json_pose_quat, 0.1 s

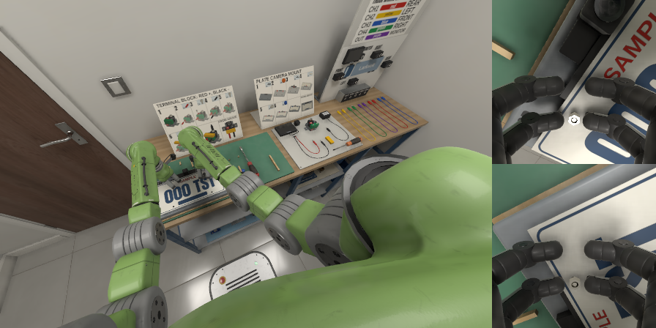R 579 -26 55, -4 -8 -100, -92 39 1, 17, tips 19 -17 130, 18 17 130, -18 17 130, -18 -17 130. L 595 154 55, 4 -7 -100, -85 -53 0, 16, tips 18 16 130, 18 -16 130, -18 -17 130, -18 16 130. Base. Camera 101 -27 768, 52 -22 -82, -39 -92 0
{"right": {"position": [0.579, -0.026, 0.055], "rotation": [0.040, 0.550, -0.834, 0.020], "gripper": 0.017, "thumb": [0.019, -0.017, 0.130], "index": [0.018, 0.017, 0.130], "middle": [-0.018, 0.017, 0.130], "ring": [-0.018, -0.017, 0.130]}, "left": {"position": [0.595, 0.154, 0.055], "rotation": [0.023, 0.874, -0.485, 0.036], "gripper": 0.016, "thumb": [0.018, 0.016, 0.130], "index": [0.018, -0.016, 0.130], "middle": [-0.018, -0.017, 0.130], "ring": [-0.018, 0.016, 0.130]}, "base": [0.000, 0.000, 0.000]}

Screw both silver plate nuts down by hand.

{"right": {"position": [0.587, -0.028, 0.054], "rotation": [0.028, 0.747, -0.663, 0.031]}, "left": {"position": [0.601, 0.160, 0.055], "rotation": [0.013, 0.968, -0.246, 0.045], "gripper": 0.017, "middle": [-0.018, -0.016, 0.130], "ring": [-0.018, 0.017, 0.130]}}
